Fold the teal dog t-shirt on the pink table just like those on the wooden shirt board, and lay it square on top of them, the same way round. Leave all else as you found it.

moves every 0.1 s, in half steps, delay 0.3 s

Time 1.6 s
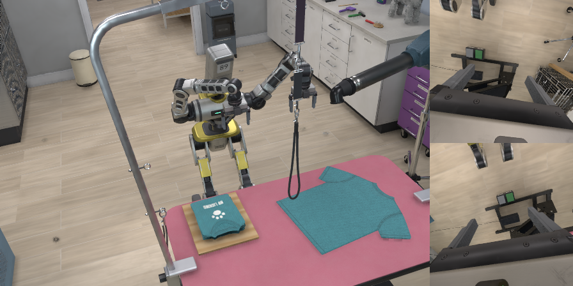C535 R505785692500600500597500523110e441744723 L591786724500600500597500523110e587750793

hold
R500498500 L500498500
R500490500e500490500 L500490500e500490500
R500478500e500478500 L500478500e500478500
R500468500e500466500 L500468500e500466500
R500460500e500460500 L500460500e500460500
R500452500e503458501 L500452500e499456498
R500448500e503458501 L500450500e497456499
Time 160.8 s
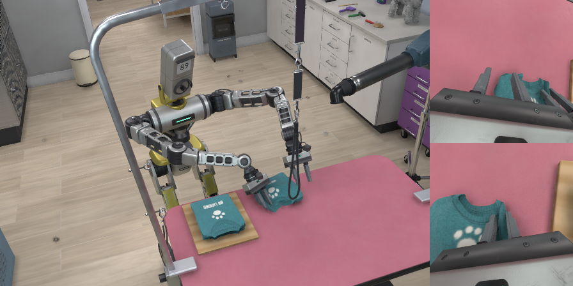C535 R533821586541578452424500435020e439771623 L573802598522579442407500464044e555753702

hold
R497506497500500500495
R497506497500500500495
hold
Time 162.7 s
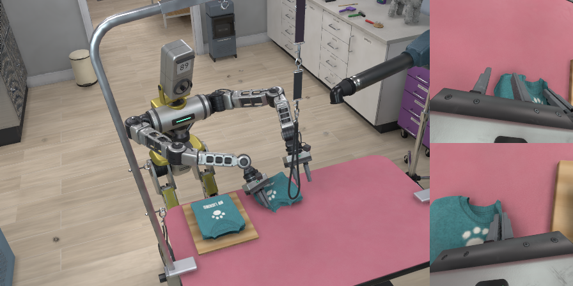C535 R533821586541577452423501436004e439771622 L573802598522579442407500464044e555753702

R501488484489498490500
R502492479489498490500
R503492477489496490500
R502494471489496490500
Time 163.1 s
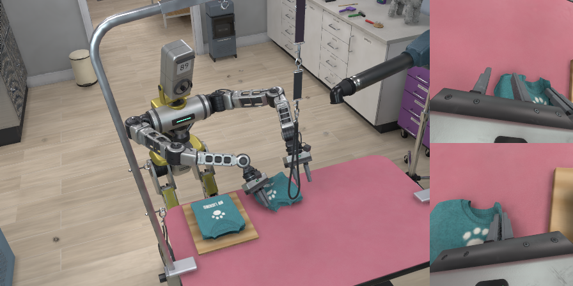C535 R533819585544573448424500435004e437770621 L573802598522579442407500464044e555753702

R500496467489496490500
R501498464489498490500
R501498460489498490500
R502498455487498491500
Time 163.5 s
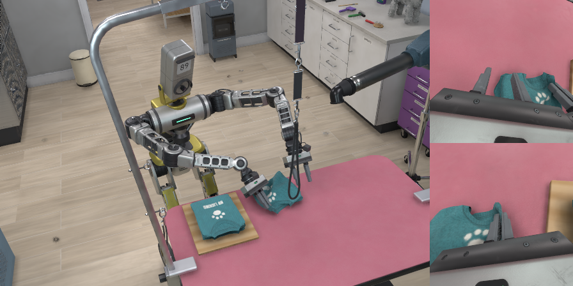C535 R533817579551565444425500433004e434770618 L573802598522579442407500464044e555753702

R501498453490498492500
R500500471493498494500
hold
hold
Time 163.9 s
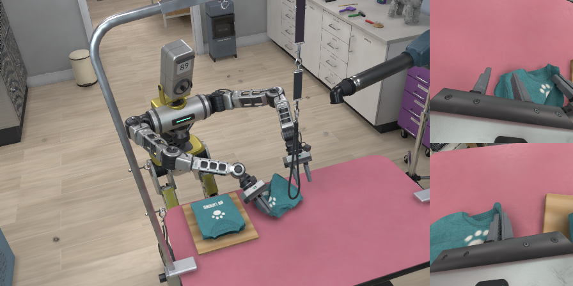C535 R533817571556556439426500432004e433772617 L573802598522579442407500464044e555753702

hold
hold
hold
hold
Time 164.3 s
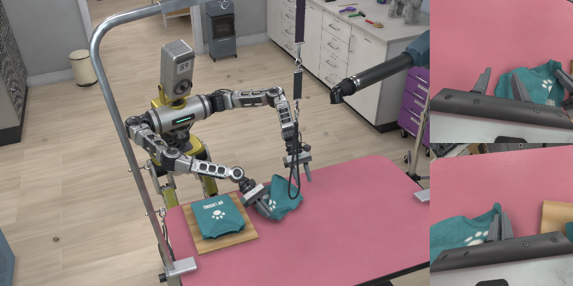C535 R533817567558553438427500432004e432773617 L573802598522579442407500464044e555753702

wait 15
L499502498
L490512487502508499500
L479522472503516501500
L471526465503518501500
L471528465503518501500
L472526467503518501500
L475524470503518501500
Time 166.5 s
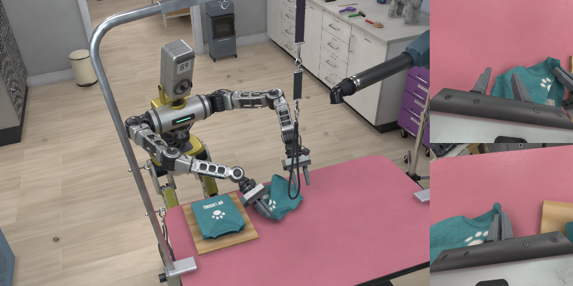C535 R533817567558553438427500432004e432773617 L570806594518579442404500471044e554754699

L485516481502512499500
L494506492
hold
hold
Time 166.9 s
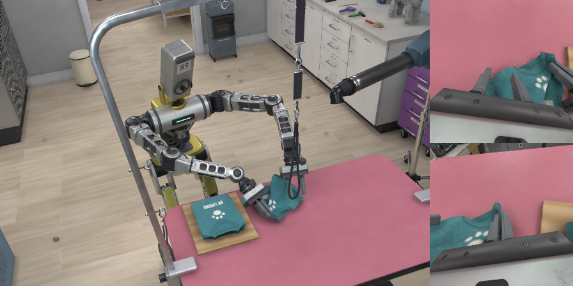C535 R533817567558553438427500432004e432773617 L564811588510581442401500484044e551758692

hold
hold
L501498502
hold
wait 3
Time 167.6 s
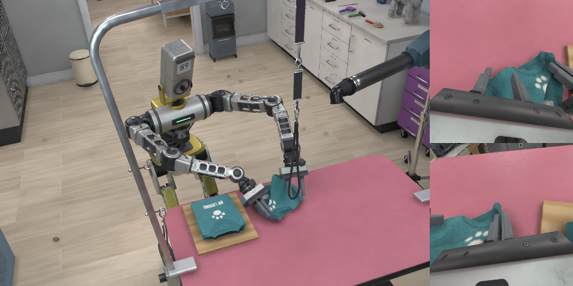C535 R533817567558553438427500432004e432773617 L564811587510581442401500484044e551759691

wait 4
R500484496499500498500
R501466493497500497500
R502458490497500497500
R503460492497500497500
R503460492497500497500e499474498
R501460493497500497500
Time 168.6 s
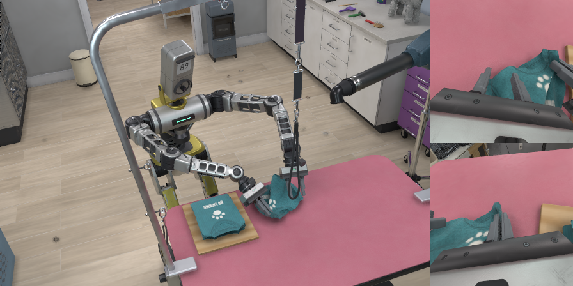C535 R533813567558552438427500432004e432772616 L564811587510581442401500484044e551759691

R502460495497500497500
R501464493497500497500
R502476495
hold
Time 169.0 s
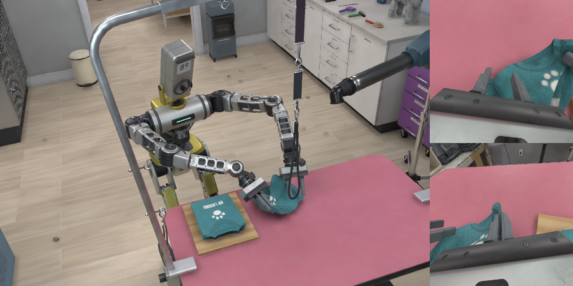C535 R534805565560549436427500432004e432767616 L564811587510581442401500484044e551759691

hold
hold
hold
hold
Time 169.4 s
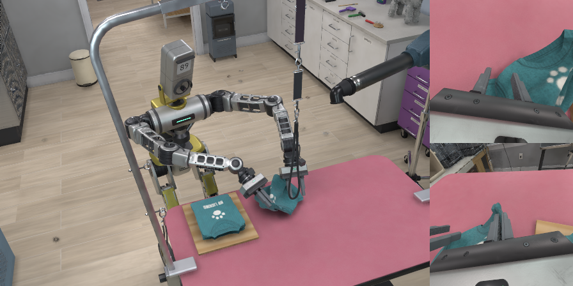C535 R534800564560547436427500432004e431765616 L564811587510581442401500484044e551759691

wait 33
L491514489498500501500
L484528479496500500500
R500500500 L484534479496500500500
L490530487496500500500e495506489
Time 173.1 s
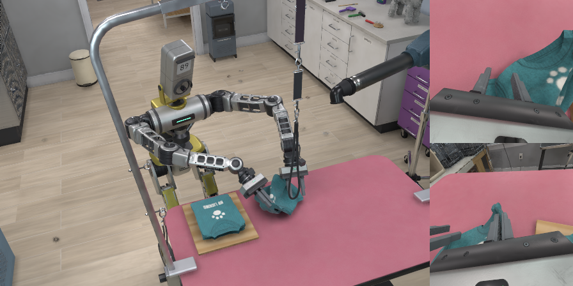C535 R534800564560547436427500432004e431765616 L564811587510581442401500484044e551759691

L495526494
L497526499
L500524500
L501518502
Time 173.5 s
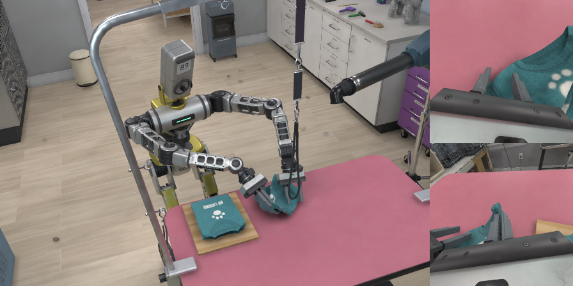C535 R534800564560547436427500432004e431765616 L561817584510579439401500484044e550761688

hold
hold
hold
L500502500500500500489
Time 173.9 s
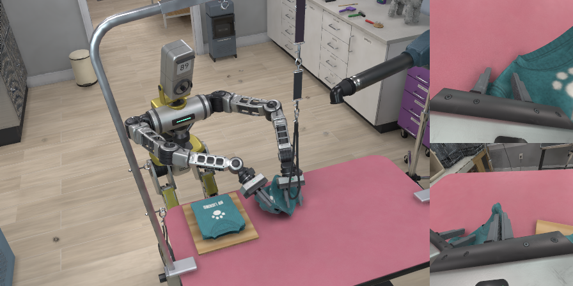C535 R534800564560547436427500432004e431765616 L561822583510579439401500484044e549763687

hold
hold
hold
L502502499502500499489
hold
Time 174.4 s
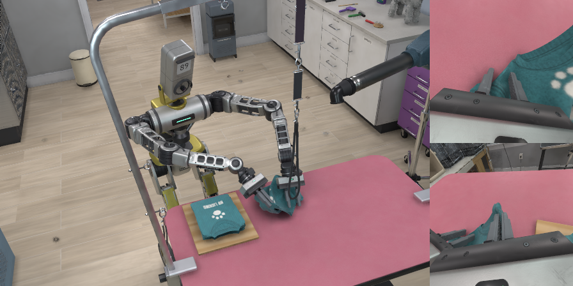C535 R534800564560547436427500432004e431765616 L561822584509578439401500484033e550763687

hold
hold
L502502499500500500490
hold
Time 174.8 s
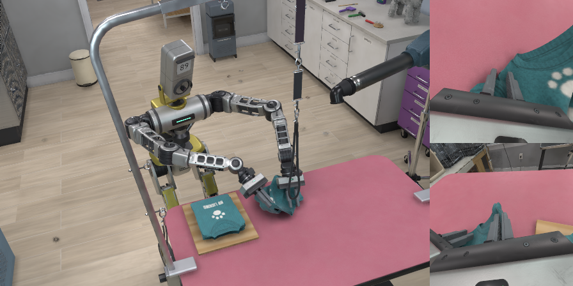C535 R534800564560547436427500432004e431765616 L561822584509579439401500484022e549763687

L501502502499500498497
hold
hold
hold
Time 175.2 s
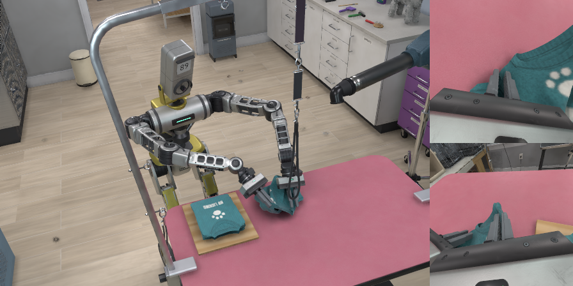C535 R534800564560547436427500432004e431765616 L561822583509579439401500485009e549763687

L502502499502500499495
hold
hold
hold
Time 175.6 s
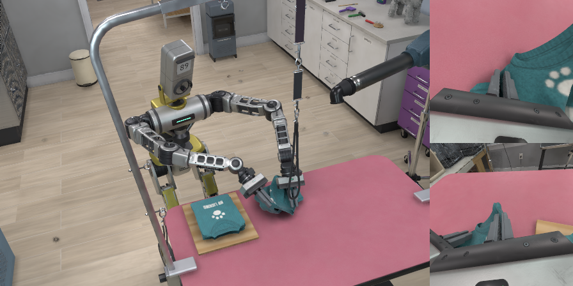C535 R534800564560547436427500432004e431765616 L561822584510578439401500485002e550763688

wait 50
R499502498 L501478497496498500500
R499504498 L501454493493498499500
R499506498 L501446488490498498500
R500508500 L500456487490498498500
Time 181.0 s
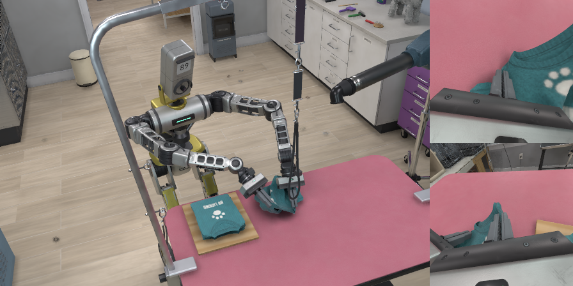C535 R534800564560547436427500432004e431765616 L561822583510579439401501485002e549763687

R502510499 L502468486491498500500
R502512499 L503480483491498500500
R502514499 L507494481490498498500
R504520498 L511506480490498498500
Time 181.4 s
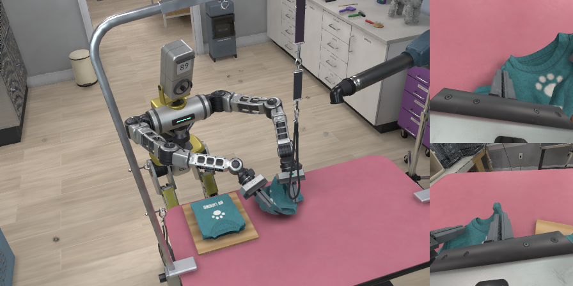C535 R534801564560547436427500432004e431766616 L561813582512575435401501483002e550760689

R506524499 L515512480490496498500
R506526499 L519514485490494498500
R507522501 L519516494
R508520503 L518514501497496499500
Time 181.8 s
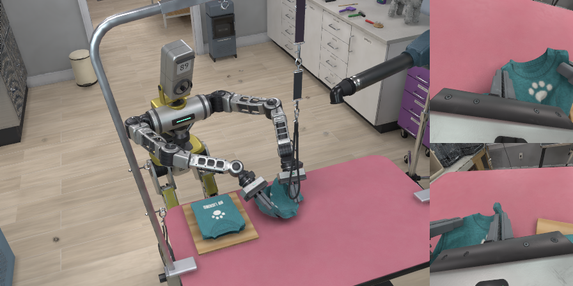C535 R535804563560547436427500432004e432768616 L562811578513570430402500481002e549761687

R510520502 L519514502500494500500e498500495
R510518502 L522516505500494500500
R512518503 L522514505500496500500
R514518502 L526516508500496500500
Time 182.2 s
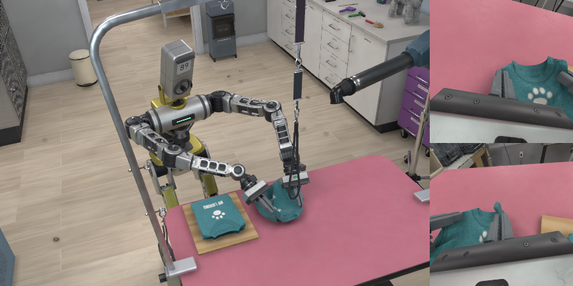C535 R536809564560547436427500432004e434771618 L566813576516567427402500478002e549764686

R518516505 L527516505500494500500
R517514503 L527516505
R510508502 L515512504
L508504503500498500500
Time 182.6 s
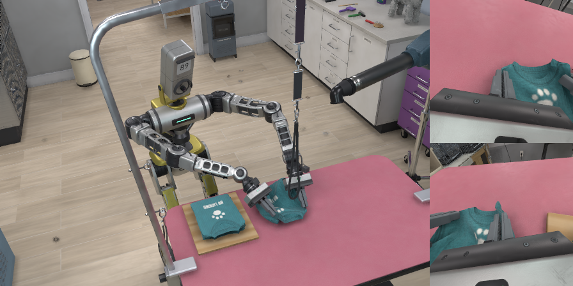C535 R539813564560547436427500432004e438774622 L571817577519567428403500475002e549765686

L500498500
hold
hold
hold
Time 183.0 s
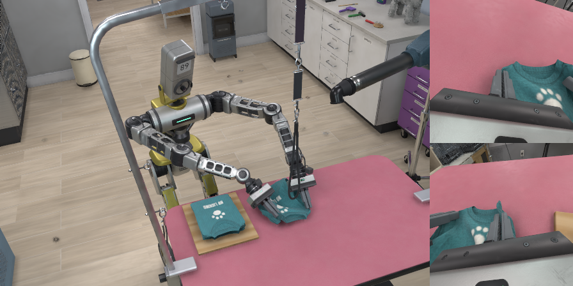C535 R541815565560547436427500432004e442776626 L575819578520567428404500472002e549767686

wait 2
L502500499500500500506
hold
L503500501500500500508
hold
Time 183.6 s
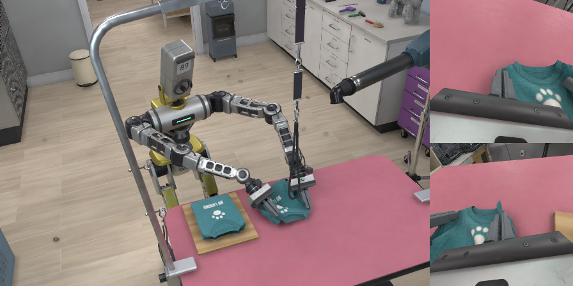C535 R541815565560547436427500432004e442776626 L575819578521567428404500472002e549766686

L503496501502500499510
L503490501505496502500
L501484502511492504511
L502476504514488507500
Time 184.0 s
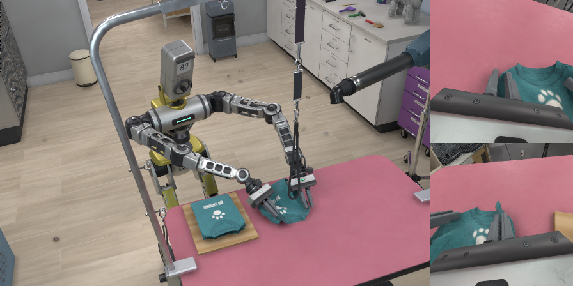C535 R541815565560547436427500432004e442776626 L575819578521567429404500472025e549767686

L502470505516488506510
L502462505516490506500
L502462508515490504500
L500474504
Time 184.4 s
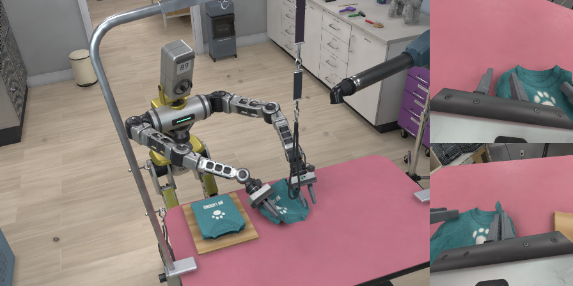C535 R541815565560547436427500432004e442776626 L576815579523573436406499466046e547764684

L501490502503498501500
hold
hold
L500502500
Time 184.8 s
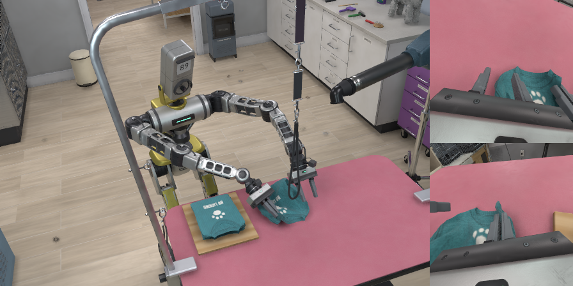C535 R541815565560547436427500432004e442776626 L576808580524579443408500461046e545760681

hold
hold
L502502499
hold
hold
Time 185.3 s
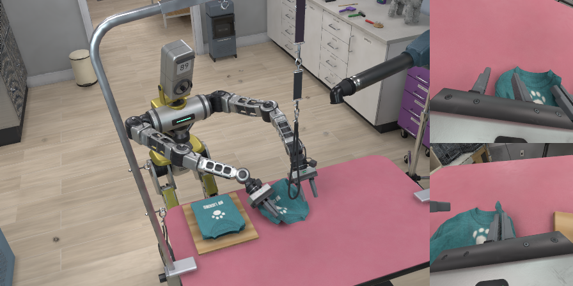C535 R541815565560547436427500432004e442776626 L576809580524579443408500461046e545760681

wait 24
L492520502
L488540503e502504505
L488548503497500499500e505508506
L490538502
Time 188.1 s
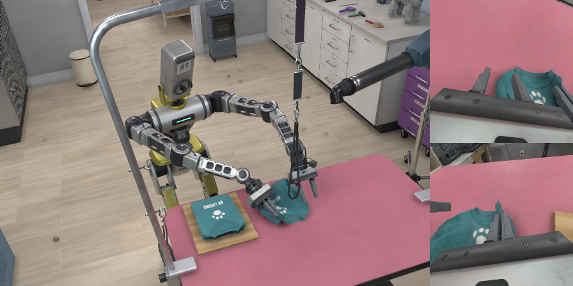C535 R541815565560547436427500432004e442776626 L576809580524579443408500461046e545760681

L491534504
L495528502
L496524502
L498516501
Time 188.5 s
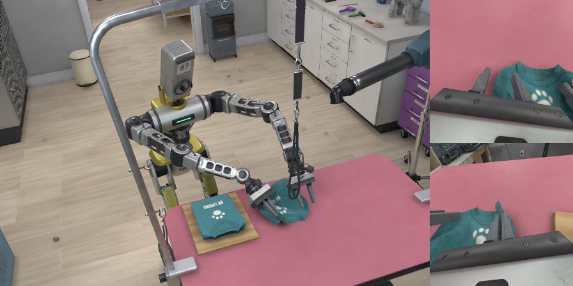C535 R541815565560547436427500432004e442776626 L574817580524578442408500461046e546762682

L498508501
hold
hold
L498506501500500500489
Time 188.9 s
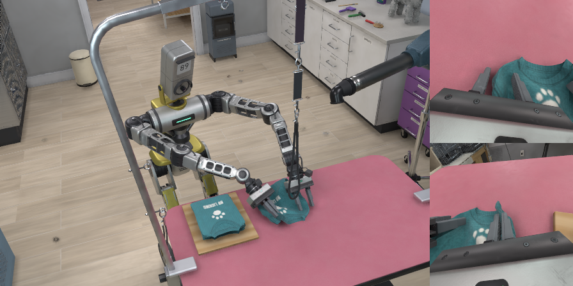C535 R541815565560547436427500432004e442776626 L573822581525578442408500461046e546764682

hold
hold
hold
hold
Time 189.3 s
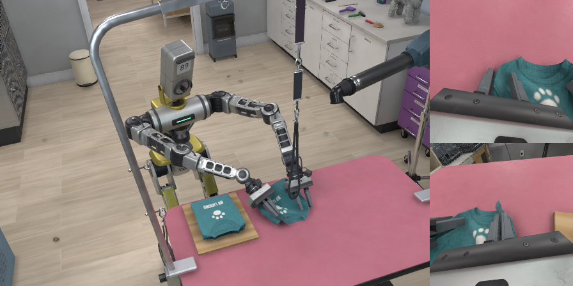C535 R541815565560547436427500432004e442776626 L572822580525577441408499461035e546764682

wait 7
L501506502502500499497
L501506502502500499509
hold
hold
L501506502503500501490
hold
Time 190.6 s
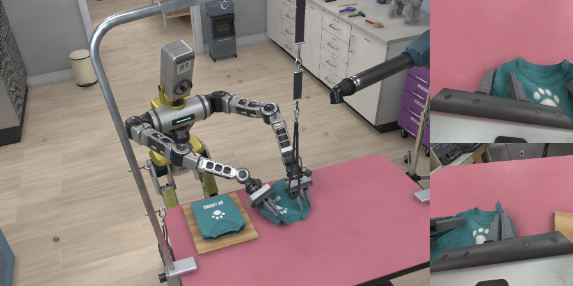C535 R541815565560547436427500432004e442776626 L572822580525577441408500461034e546764682

hold
L503506503502498499497
hold
hold
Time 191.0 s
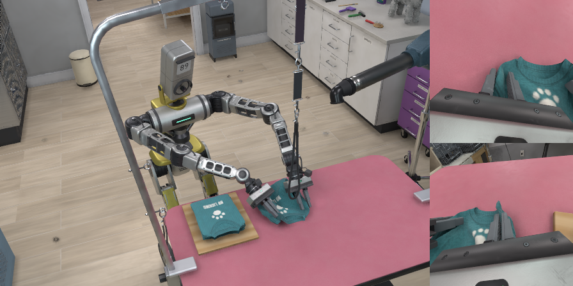C535 R541815565560547436427500432004e442776626 L572822580524577441408499461024e546764682

hold
L503506501502500499490
hold
L503506503502500499497
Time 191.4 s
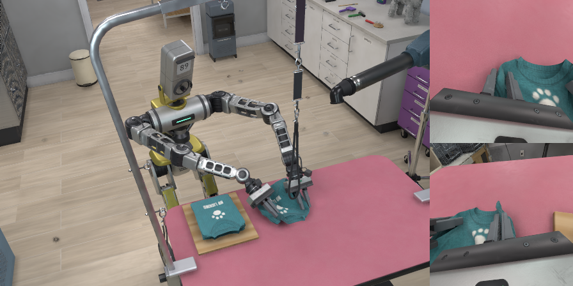C535 R541815565560547436427500432004e442776626 L572822580524577441408499461022e546764682

hold
L503506503502500499503
hold
L503506501502500499494
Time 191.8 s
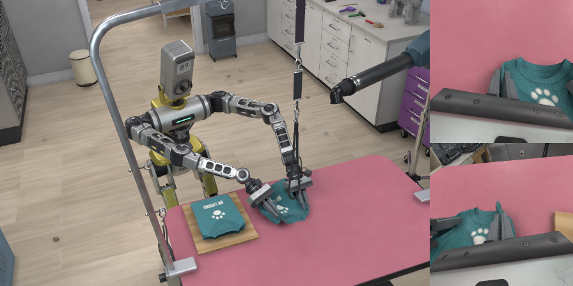C535 R541815565560547436427500432004e442776626 L572822580524577441408499461008e546764682

L503506501502500499494
L503506501502500499494
hold
hold
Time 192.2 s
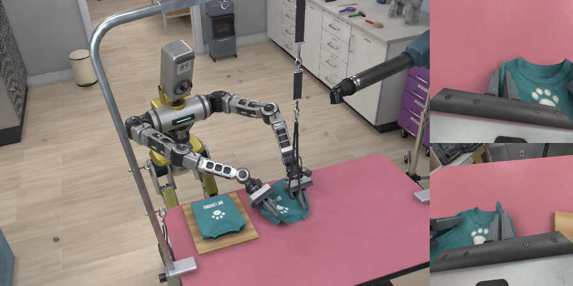C535 R541815565560547436427500432004e442776626 L572822580525577441408500461004e546764682

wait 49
R501484502501502497500 L502480504490500498500
R500466504504506494500 L499454507477504497500
R498456510505508491500 L498436510470506496500
R495456513507508490500 L495436513472506495500
R493456514507508492500 L493440514472504495500
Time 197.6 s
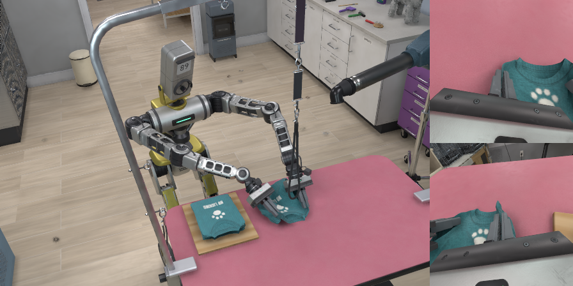C535 R541813565560547435426501433004e441775626 L572819581525574438408499462004e547763683

R494454516507508492500 L492440517470506496500
R494454520506508493500 L493442519470506496500
R494452520505508491500 L491442519472506495500
R493452523500502487500 L490444522475508498500e514502551
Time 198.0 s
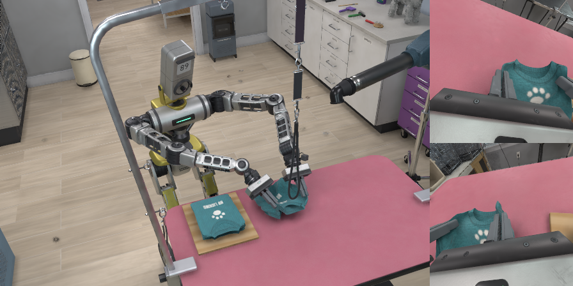C535 R540803568559546434423509437004e438770622 L571806583524558422406494466004e553759695

R490450526498496481500 L490446526477510504500e512496550
R487450534497494479500 L488446532479510507500
R486448542495494480500 L486448537479512507500
R485448544495494480500e463480477 L486448542478512505500
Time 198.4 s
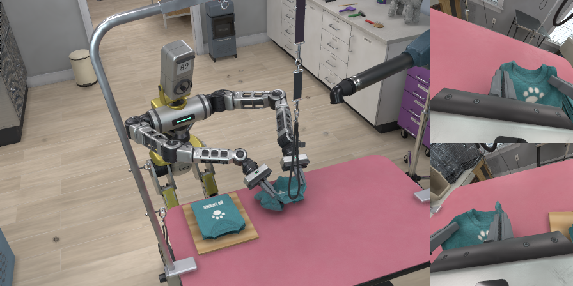C535 R538793572561542433422517440004e435764618 L569793588521541411404489473004e557760707

R483446545495494480500e467484480 L486450542478512505500
R483448545495494480500e468484484 L485450540479510507500
R484448542495494480500 L486448537479510507500
R486448537496494482500 L487450534483512506500
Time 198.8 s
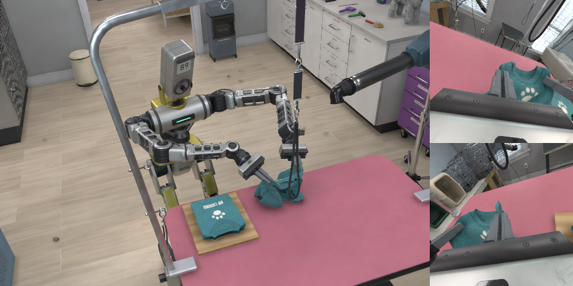C535 R535781581569530435428526436004e426760612 L567782596511527404403481483004e559760719

R488450532498494486500 L487452530486512504500
R487450530498494486500 L486450528486512504500
R487448530496494486500 L486450528487512506500
R487448530496494486500e481466498 L489448529487512506500
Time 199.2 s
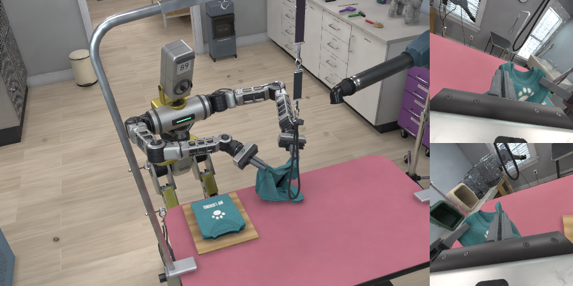C535 R532770590575518437435533432004e420757609 L564772604503514401403475494004e559760730

R487448530496494486500e484446503 L488448527487512506500e490476526
R488448532498492486500e483434510 L488450527487512506500e496494524
R486450528499494487500e482430515 L487452526487512506500
R490466518498496492500e488450512 L490464518491508504500
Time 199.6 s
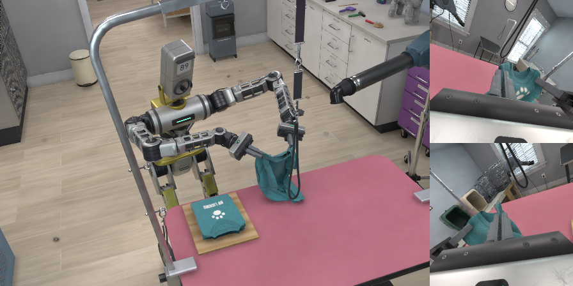C535 R529759596579509440441538428004e417753608 L561761610494504400404471505004e557749735

R497486508
hold
hold
R500500500
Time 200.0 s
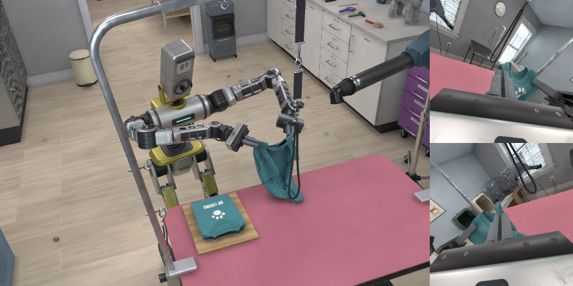C535 R527750601582502443447541425004e414740611 L559752615487496401406468514004e555748740

hold
hold
L500498500
hold
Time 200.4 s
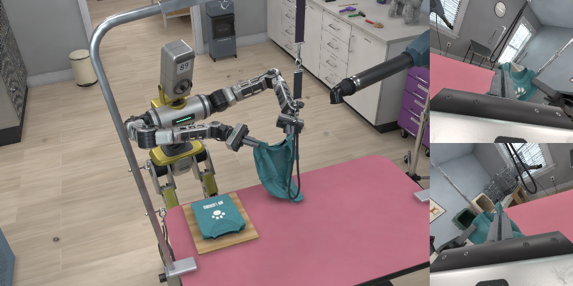C535 R527750601582502443447541425004e414740611 L559752615487496401406468514004e555748740

L500498500
hold
hold
hold
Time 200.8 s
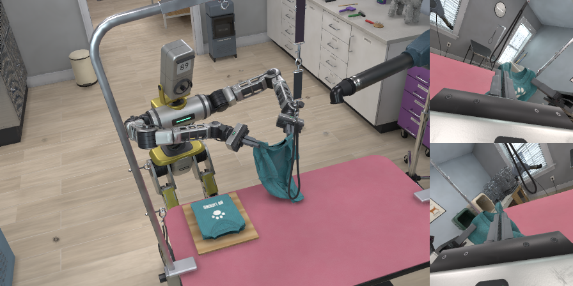C535 R527750601582502443447541425004e414740611 L559752615487496401406468514004e555748740

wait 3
R496470502500498496500 L497470499496504502500
R493440503498498492500 L495440498493508503500
R490426502498496492500e483470506 L492426497493510503500e496480491
R491428500498496492500e482470508 L490430498494512505500e498486490
R489430496498496490500e481474506 L491430495494512505500e499486487
R488430497498498490500 L489430494493510503500e498486486
